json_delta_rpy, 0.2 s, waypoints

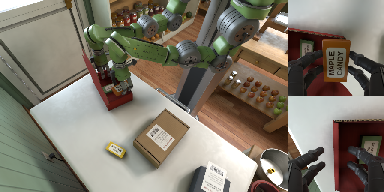R 595 -116 950, 0 0 -100, -15 99 0, 49, tips 19 -33 146, 18 33 147, -18 33 147, -18 -33 147. L 537 86 1020, 0 0 -100, -27 96 0, 50, tips 18 33 146, 18 -33 146, -18 -33 146, -18 33 146. Base. Camera 656 572 1623, -27 -52 -81, -92 39 5

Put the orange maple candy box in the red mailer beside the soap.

{"right": {"position": {"x": 0.8, "y": -3.0, "z": 32.1}, "rotation": {"roll": 0.5, "pitch": -0.4, "yaw": 3.0}, "thumb": {"thumb_x": 0.0, "thumb_y": 0.3, "thumb_z": 0.0}, "index": {"index_x": 0.0, "index_y": 0.3, "index_z": 0.0}, "middle": {"middle_x": 0.0, "middle_y": -0.2, "middle_z": 0.0}, "ring": {"ring_x": 0.0, "ring_y": 0.1, "ring_z": 0.1}}, "left": {"position": {"x": 0.0, "y": -0.1, "z": 0.2}, "grip": 0.28, "thumb": {"thumb_x": 0.0, "thumb_y": -9.7, "thumb_z": -2.6}, "index": {"index_x": 0.0, "index_y": 15.4, "index_z": -3.4}, "middle": {"middle_x": 0.0, "middle_y": 15.4, "middle_z": -3.4}, "ring": {"ring_x": 0.0, "ring_y": -14.6, "ring_z": -3.3}}, "base": {"forward": 0.0, "left": -0.2, "turn_left": 0.0}}
